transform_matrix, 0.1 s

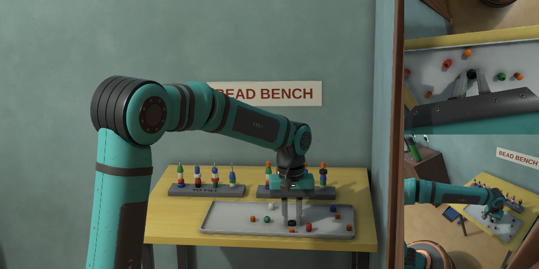R 488 -491 18, 0 0 -100, 18 98 0, 22. Camera -1025 -99 757, 95 -11 -30, -13 -99 -5
matrix: -0.983 0.184 0.000 0.488 0.184 0.983 0.000 -0.491 0.000 0.000 -1.000 0.018; gripper: 0.022

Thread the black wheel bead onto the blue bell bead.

matrix: -0.983 0.184 -0.001 0.488 0.184 0.983 0.000 -0.491 0.001 0.000 -1.000 0.019; gripper: 0.017
